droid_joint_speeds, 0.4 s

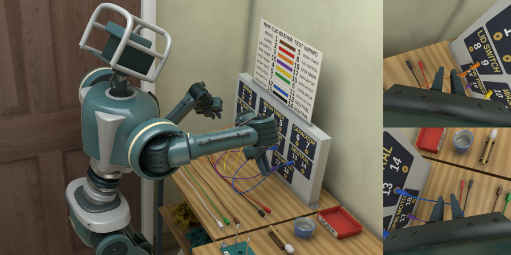R joints 101 22 -116 93 -102 86 -43, 518 -166 126, 24 -41 -88, -90 -43 -4, 17. L joints 27 -1 -8 110 -16 -100 50, 553 236 150, 61 24 -76, 66 -68 31, 17. Torso joints 395. Base. Camera -505 -1315 1149, 45 74 -49, 87 -49 5

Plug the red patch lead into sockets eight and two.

[-0.15, 0.11, -0.09, -0.07, 0.05, 0.08, 0.35, 0.85, -0.04, -0.04, 0.05, -0.19, -0.38, -0.08, 0.39, 0.85, 0.000, 0.000, 0.000, 0.000]
